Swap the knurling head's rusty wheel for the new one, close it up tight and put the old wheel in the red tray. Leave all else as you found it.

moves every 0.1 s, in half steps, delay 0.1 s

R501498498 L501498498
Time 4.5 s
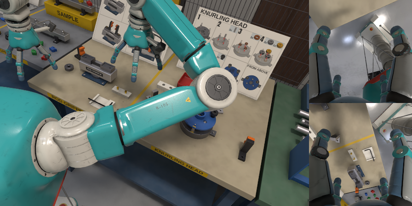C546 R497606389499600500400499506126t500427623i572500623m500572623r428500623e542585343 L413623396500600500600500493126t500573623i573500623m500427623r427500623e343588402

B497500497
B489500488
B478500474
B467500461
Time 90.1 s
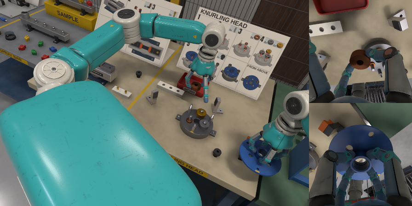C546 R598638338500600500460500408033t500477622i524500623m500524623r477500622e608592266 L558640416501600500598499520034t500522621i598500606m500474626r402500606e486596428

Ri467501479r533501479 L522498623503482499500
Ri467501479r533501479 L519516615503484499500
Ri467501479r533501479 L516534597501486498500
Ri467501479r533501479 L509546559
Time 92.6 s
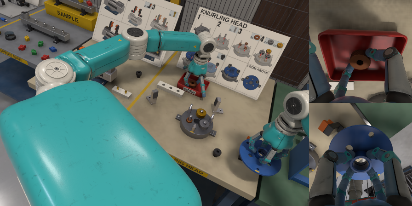C546 R598638338500600500460500408033t500477622i524500623m500524623r477500622e608592266 L565667442502600501594498533034t500522621i598500606m500474626r402500606e493610424

Ri467502479r533502479
Ri467502479r533502479
Ri467502479r533502479
Ri467502479r533502479 Lt500511500m500494500
Ri467502479r533502479 Lt500517499m500491500
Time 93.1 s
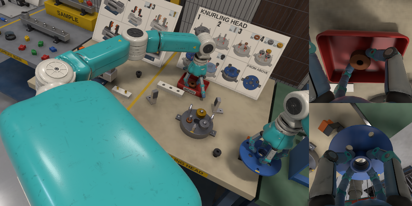C546 R598638338500600500460500408033t500477622i524500623m500524623r477500622e608592266 L565667442502600501594498533036t500523621i598500606m500474626r402500606e493610424

Ri467502480r533502480 Lt500517499m500488500
Ri467502480r533502480 L499498497t500510500m500494500
Ri467502479r533502479 Lt500498502m500500499
Ri467502479r533502479 Lt500494502m500504498
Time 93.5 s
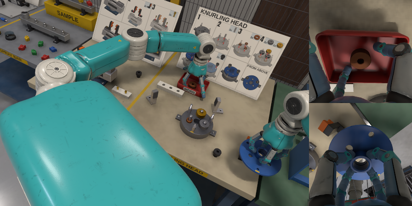C546 R598638338500600500460500408033t500477622i524500623m500524623r477500622e608592266 L565667442502600501594498533058t500537622i598500606m500466625r402500606e493610424

Ri467502479r533502479 Lt500493502m500504498
Ri467502480r533502480
Ri467502480r533502480
Ri467502480r533502480
Ri467502479r533502480
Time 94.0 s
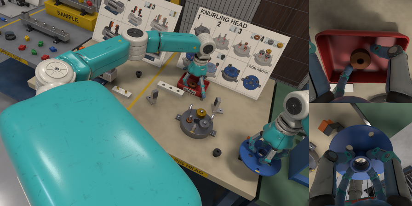C546 R598638338500600500460500408033t500477622i524500623m500524623r477500623e608592266 L565667442502600501594498533050t500531623i598500606m500468624r402500606e493610424

Ri467502479r533502480 Lm500499500
Ri467502480r533502480
Ri467502480r533502480
Ri467502480r533502480
Ri467502479r533502480 L497496501
Ri467502479r533502480
Rt500522489i467502480r533502480
Ri467502480r533502480
Ri467502480r533502480
Ri467502479r533502479 L498492499
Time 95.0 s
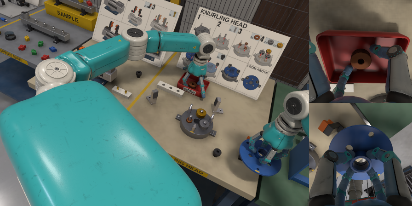C546 R598638338500600500460500408033t500477622i524500623m500524623r477500623e608592266 L565667442502600501594498533050t500531623i598500606m500468624r402500606e493610424

Ri467502479r533502479 L498464499
Rt500522488i467502479r533502479 L496432498
Ri467502479r533502479 L492402499
Ri467502479r533502479 L478390499500498500500
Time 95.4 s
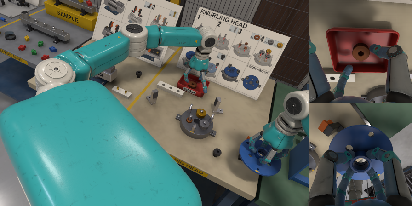C546 R598638338500600500460500408033t500477622i524500623m500524623r477500622e608592266 L564651442502600501594498533050t500531623i598500606m500468624r402500606e492603424

Ri467502479r533502479 L443414501500494500500
Ri467502479r533502479 L406452505500490500500
Ri467502479r533502479 L382480509499490502500
Ri467502479r533502479 L374492508497488501500
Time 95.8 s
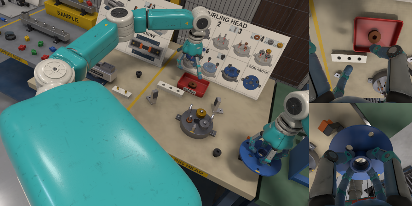C546 R598638338500600500460500408033t500477622i524500623m500524623r477500622e608592266 L547642444502600501592498539050t500531623i598500606m500468624r402500606e473597435

Ri467502479r533502479 L370498506497488501500
Ri467502479r533502479 L368500507499488502500
Ri467502479r533502479 L367500509499488502500
Ri467502479r533502479 L370498508497488501500
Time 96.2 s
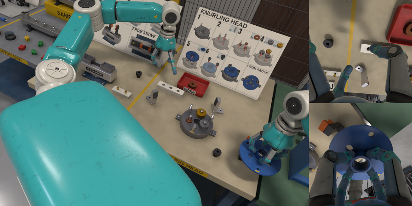C546 R598638338500600500460500408033t500477622i524500623m500524623r477500622e608592266 L518642446501600501588498547050t500531623i598500606m500468624r402500606e445596441

Ri467502479r533502479 L370498508497488501500
Ri467502479r533502479 L370498508499488502500
Ri467502479r533502479 L370498506499488502500
Ri467502479r533502479 L370498506499488502500
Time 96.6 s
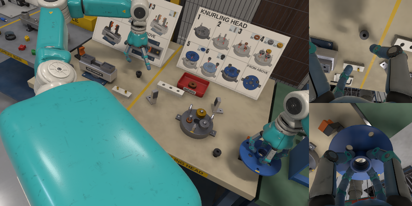C546 R598638338500600500460500408033t500477622i524500623m500524623r477500622e608592266 L490642448501600501583499555050t500531623i598500606m500468624r402500606e417591435

Ri467502479r533502479 L372498507500488500500
Ri467502479r533502479 L371496509500488500500
Ri467502479r533502479 L371496509499488502500
Ri467502479r533502479 L372496507497488501500
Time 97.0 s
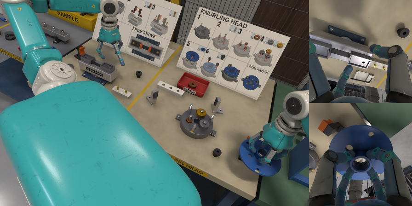C546 R598638338500600500460500408033t500477622i524500623m500524623r477500622e608592266 L462642450501600501578499563050t500531623i598500606m500468624r402500606e395583420

Ri467502479r533502479 L372496507497488501500e432470416
Ri467502479r533502479 L371496509500488500500e442478418
Ri467502479r533502479 L374498508500488500500
Ri467502479r533502479 L379500508499488502500
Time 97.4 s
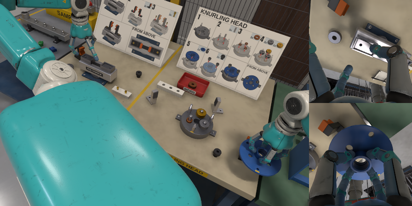C546 R598638338500600500460500408033t500477622i524500623m500524623r477500622e608592266 L434642452501600500572500570050t500531623i598500606m500468624r402500606e382577401

Ri467502479r533502479 L408508505501492503500
Ri467502479r533502479 L442518503500496500500
Ri467502479r533502479 L472514503500498500500
Ri467502479r533502479 L491504500
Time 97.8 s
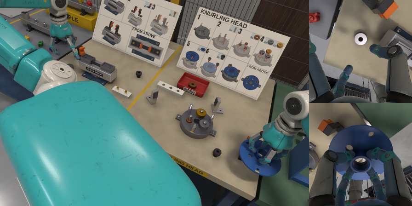C546 R598638338500600500460500408033t500477622i524500623m500524623r477500622e608592266 L420646453501600500569500573050t500531623i598500606m500468624r402500606e379575394

Ri467502479r533502479
Ri467502479r533502479
Ri467502479r533502479 L500498500
Ri467502479r533502479 L502510505
Ri467502479r533502479 L507526510
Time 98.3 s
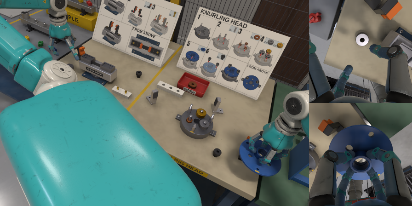C546 R598638338500600500460500408033t500477622i524500623m500524623r477500622e608592266 L420646453500600500569500573050t500531623i598500606m500468624r402500606e380575395

Ri467502479r533502479 L507534510
Ri467502479r533502479 L503538503
Ri467502479r533502479 L500538500
Ri467502479r533502479 L498538499
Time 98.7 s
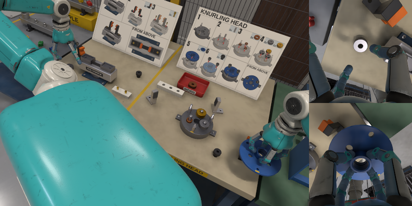C546 R598638338500600500460500408033t500477622i524500623m500524623r477500622e608592266 L421655454500600500569500573050t500531623i598500606m500468624r402500606e381576399

Ri467502479r533502479 L498538499e503510512
Ri467503479r533503479 L501538498
Ri467503479r533503479 L500536500
Ri467503479r533503479 L498534499
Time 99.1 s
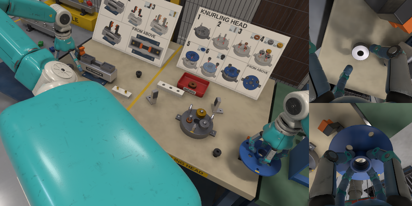C546 R598638338500600500460500408033t500477622i524500623m500524623r477500622e608592266 L421664454500600500569500573050t500531623i598500606m500468624r402500606e383578402

Ri467503479r533503479 L498522499
Ri467503479r533503479
Ri467503479r533503479
Ri467503479r533503479
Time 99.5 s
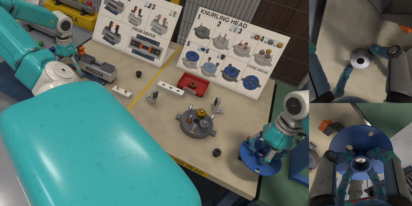C546 R598638338500600500460500408033t500477622i524500623m500524623r477500622e608592266 L421668454500600500569500573050t500531623i598500606m500468624r402500606e383578403

Ri467503479r533503479 Lt500495500m500505500
Ri467503479r533503479 Lt500490500m500510500
Ri467503479r533503479
Ri467503479r533503479
Ri467503479r533503479 Lt500494499m500507499
